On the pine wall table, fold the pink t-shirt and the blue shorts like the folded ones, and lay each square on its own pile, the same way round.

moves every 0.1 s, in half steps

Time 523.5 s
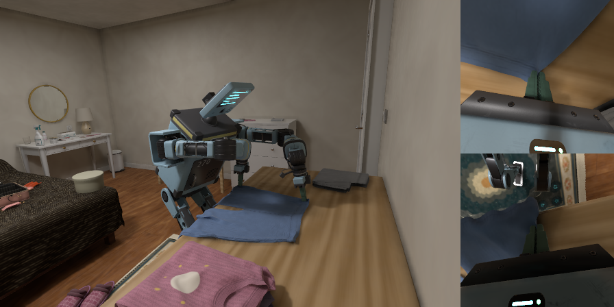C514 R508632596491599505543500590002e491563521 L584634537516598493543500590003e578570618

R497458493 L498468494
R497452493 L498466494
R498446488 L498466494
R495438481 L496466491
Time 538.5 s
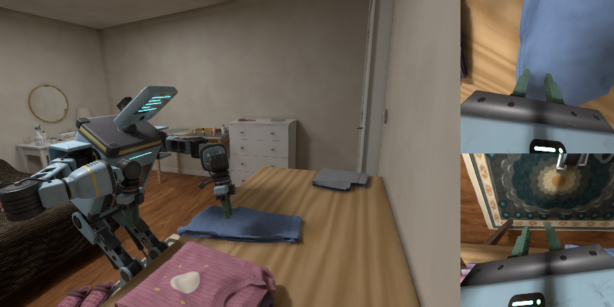C514 R400619467496600496517505598030e346570417 L491622478514597480520517596031e457568562

B487488509
B492493505
hold
hold
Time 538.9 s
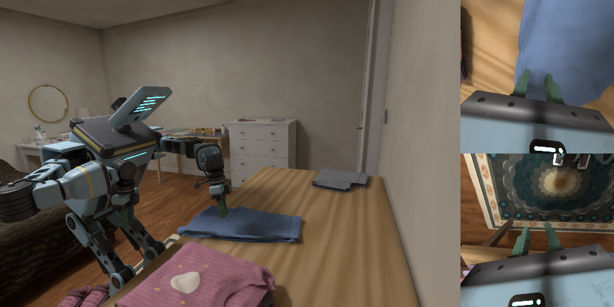C514 R397619467496600495516505599030e344570415 L487622479514597480518517597031e452568562

hold
hold
hold
R504498500502506499500 L498496505499496503500
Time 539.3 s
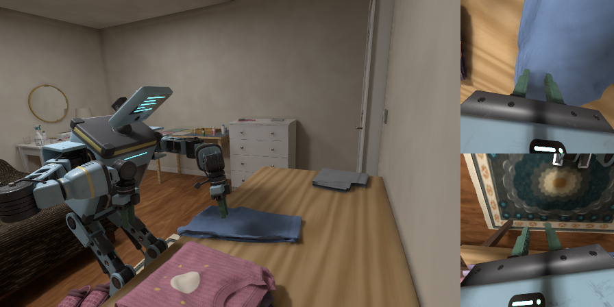C514 R397619467495600495516505599030e344570416 L488622479514597480518517597031e452568562

R509496501504512500500 L498494511498494505500
R511494502506514500500 L499492515496492506500
R511494502506514500500 L498492518496490506500
R513492501508516499500 L496490517496490506500
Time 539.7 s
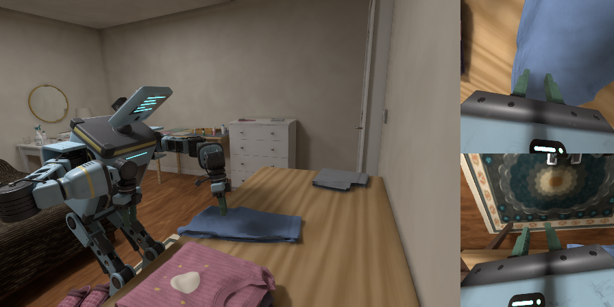C514 R399618467495600500525501597030e344570416 L487620482512597479512520597031e455568567

R513492501509518501503 L496490519495488508500
R513494501509520501500 L496492519495488508500
R513494501509520501500 L495492521495488508503
R515494501509520501500 L495492521495488508500
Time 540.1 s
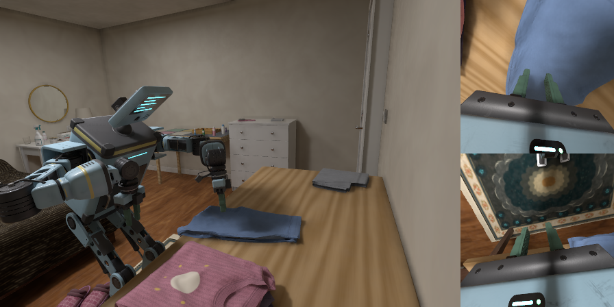C514 R402617468495600507539495592033e344570416 L486618486508597476502524597031e459567573

R516494502508522499500 L495492521495486508504
R516494502510524498500 L493492522494486511500
R516494502511524500500 L494492524494486511505
R518494502511524500503 L495492526494484511500
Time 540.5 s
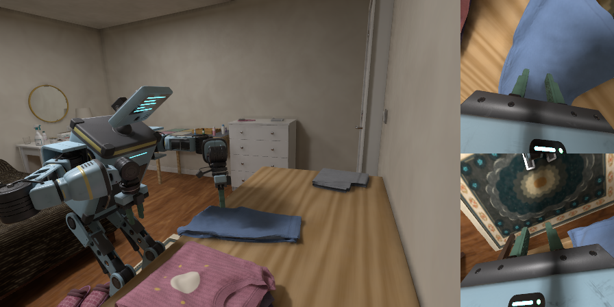C514 R406615468498599515554488583033e344571415 L485616491504596472490528595036e462568581

R518494502511526500504 L494492524494484511500
R518494502513528499500 L492492524494484511500
R519494504513528499500 L491494527494484511500
R519494504513528499500 L491494527492482512500
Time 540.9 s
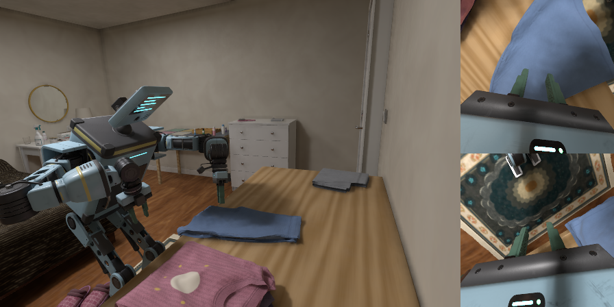C514 R409614469502597524569482570037e343571415 L484615497500595468476531592036e465569589

R519494504513530499500e491498499 L491494527492482512504
R517496504513530501500e490496497 L491494527492482512500
R517498504515530501504 L491494527492482512500
R517496504515532499500 L489498528492480514500
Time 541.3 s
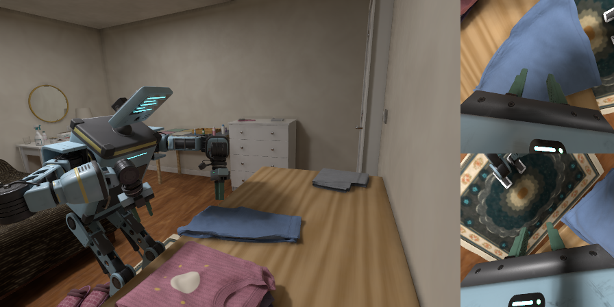C514 R413613470508594533583476550040e341571415 L482614503497592462461534585040e467571599

R517494504515532499503 L489492528491480514503
R515498505515532501500 L488498530492480514500
R517498506515534501500 L487498528492480514500
R516498507515534499500 L487498527491480514500
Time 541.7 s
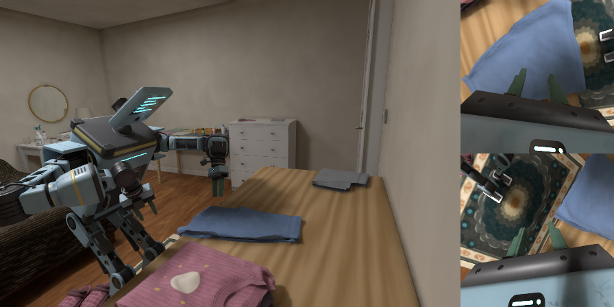C514 R417612471517590540593472525043e338572415 L479612509494589455445535576043e468573609

R513498506515534499503 L487498528491480514503
R513498506515534501500 L485500529491480514500
R514498508515534501500 L485500529491480514500
R512500508515534501500 L485500527491480514500
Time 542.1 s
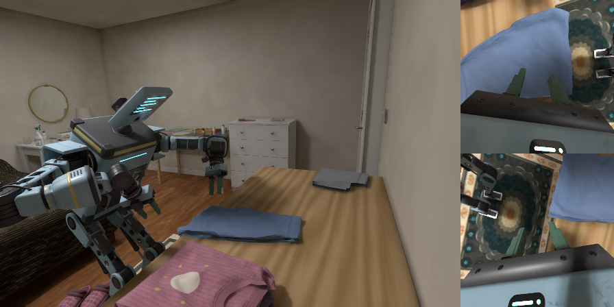C514 R420612472528585544595470497046e335573415 L476612515492585448430533564046e467576619

R510500509515534501503 L485498527491478514503
R508498510515536501500 L485500527491478514500
R508498510515534499500 L485502527491480514500
R508500510513530495500e478496500 L484500525491482510500e489500545
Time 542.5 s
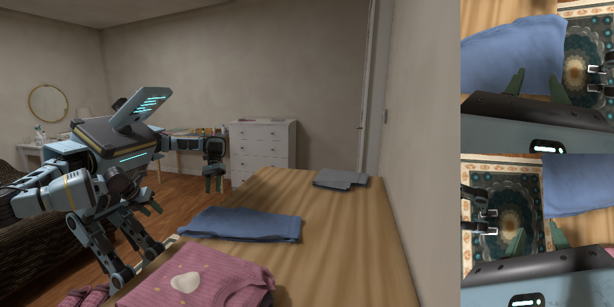C514 R422612474539581544591472469049e331574414 L473612521492580441418529549049e466578629

R506502510507524491503 L482500526490486502503
R504504509498514484500 L480504527489492489500
R504508511491504478500 L479512529488498481500
R505512513488500475500 L477514528486500475500
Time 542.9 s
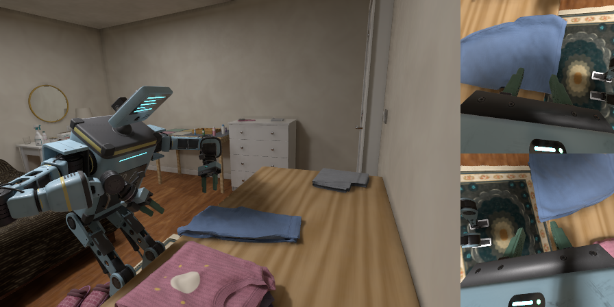C514 R423613476553575539583462459052e328574415 L469613527501575434417537541052e462579640

R505516513488500475503 L475518529488500475503
R504520511488500475500 L475520529488500475500
R504522511488498475500 L476522526488500475500
R504522511489498476500 L476524526489502476500
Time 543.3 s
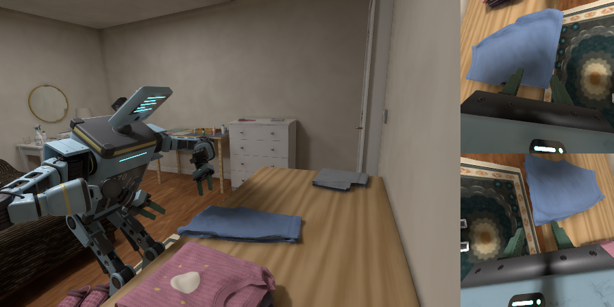C514 R424617479567567533574444463055e325578415 L464617533515567427426556536055e457583650

R504524509489500476503 L477524524489502476503
R504526509489500476500 L480526521489500476500
R504524509489500476500 L481526518489500476500e467540532
R505524507487500477500e489542511 L485524517489500476500e464548529
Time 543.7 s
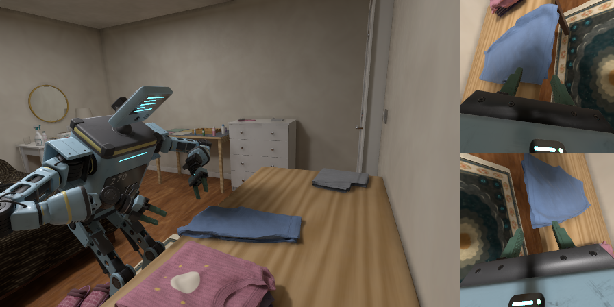C514 R425623481578557528563429469058e323583416 L459623538526557422437571531058e451589658

R503522507488500479500e485550512 L490522512490500478500e464546524
R501518504491500482500e482548513 L495518508492500484500e472536517
R501510502495500487503e482544513 L497512503493500488503e478528510
R503508503496498489500e478554521 L496508501494500490500e475536507
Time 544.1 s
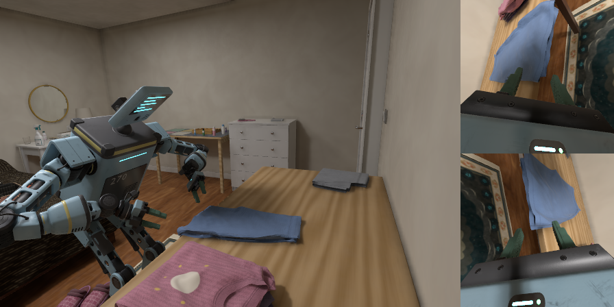C514 R426626482584548524553420474061e320593419 L457626540533548419447580526059e444598662

R503508503494500490500e473566530 L496508501496500491500e464550507
R501512502494500490500e466576541 L498512501496502489500e451566506
R501514502494500490500e463578549 L499514503493500488500e438578505
R502516499495502487500e461578556 L499514503493500488500e427580500
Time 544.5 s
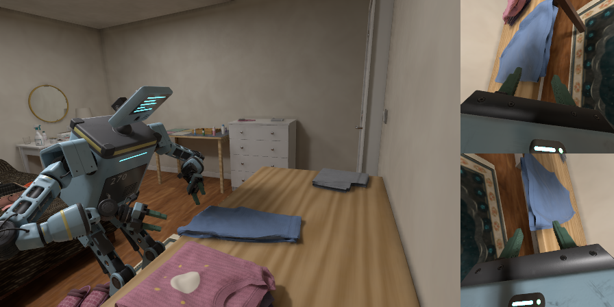C514 R426629482588542523547415478061e313609427 L457629540536542417454586523061e434611663

R502516499494502485500e460576563 L499514503492500486500e419580497
R503518501492502484503e459574571 L499518503492500484503e412576493
R503518503491500482500e463566572 L497520503492500484500e415566490
R503518501492500484500e466554569 L499518503492500486500e420552488
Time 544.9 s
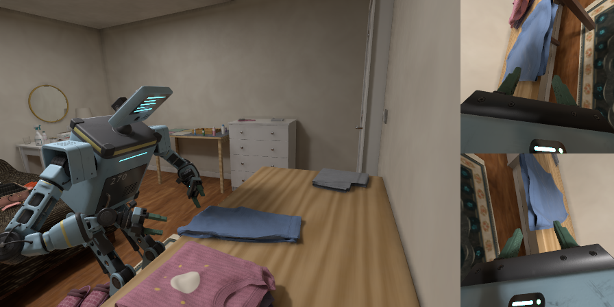C514 R427632482592533521537409482064e305624441 L457632541540533414464591518064e417626662

R503520501492500486500e474542559 L499518503492498486500e433540487
R503518501494502485500e478530549 L499516503494498485500e443530490
R502518499494502485500e482524541 L498516501494500485500e454522492
R502516499493500488500e486518535 L500514500493500488500e461516494
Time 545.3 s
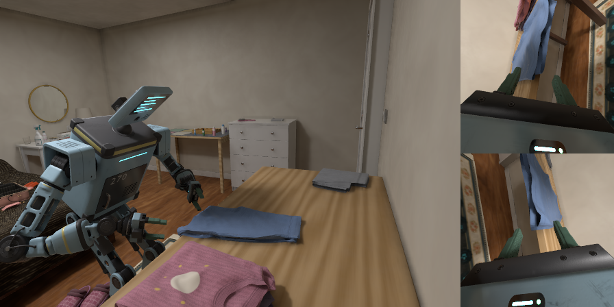C514 R427636482595524518526404487064e300631452 L457636541543524413474596513064e404633660

R503514501493500488500e490514530 L500514500493500488500e467514493
R503514501496500489500e492512523 L500512500494500490500e474510495
R500510500497500493500e493508516 L500510500497500493500e484506498
hold
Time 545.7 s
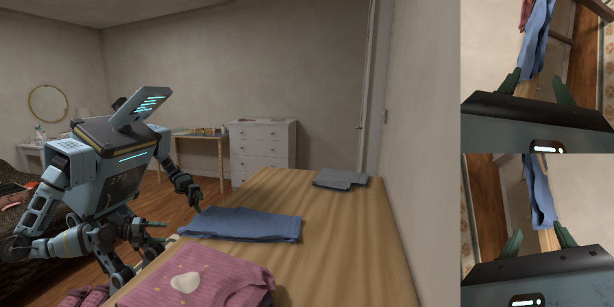C514 R427639482597517518519402491064e298633457 L457638542545517412481598510064e399635659

R500502500
hold
hold
hold
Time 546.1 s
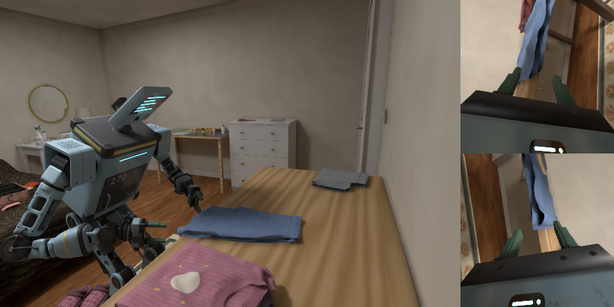C514 R427640482597517518519402491064e298633457 L457638542545517412481598510064e399635659

R500504500499500496503 L500504500497500497503
R500508500497500493500 L500508500495500493500
R500508500 L498508501
hold
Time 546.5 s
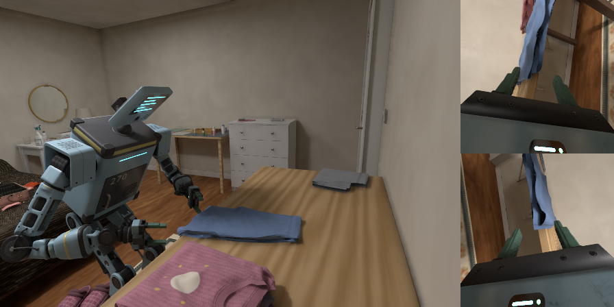C514 R427641482597514518516402492067e298634458 L457640542546514412484598508067e397635659

L500500500
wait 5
R503500501
hold
hold
hold
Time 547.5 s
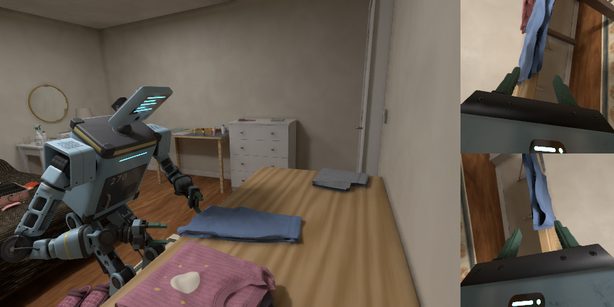C514 R428641482597514518516402492067e298634458 L457639542546514412484598508067e397635659

R506500500499500498500 L504500494499500498500
R515500499 L508500486e499512481
R522500500497500497500e519514510 L512502480499500496500e501516474
R524500501497500497500e521518516 L512502476499500496500e504516473
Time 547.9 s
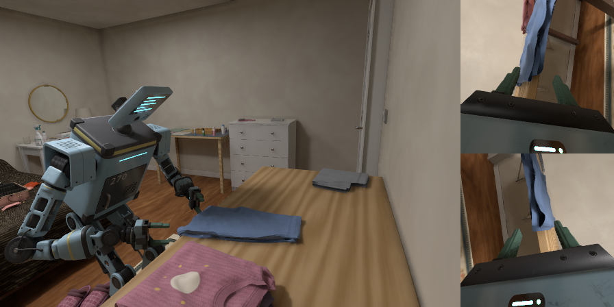C514 R431641482598512517514401493067e301636459 L459640539546512412486599507067e397637656

R526502501499500496500e525518514 L514502475499500496500e506518470
R530502501499500496500e527518513 L515500473499500496500e504520466
R532500500498500494500e528516513 L517502472499500496500e503518464
R530500501498500494500e528516513 L517500472498500494500e503516464
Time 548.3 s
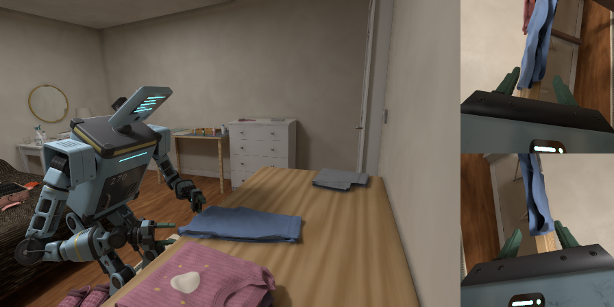C514 R438641483598509517510401495067e306639462 L462640533546510412489599506067e398641648

R528502500499500496500e526514512 L516502475498500494500e505514468
R526500501499500496500 L512500476e506512472
R522500500 L511500479499500498500e504508477
R515500501497500499500 L509502484497500499500e504506481
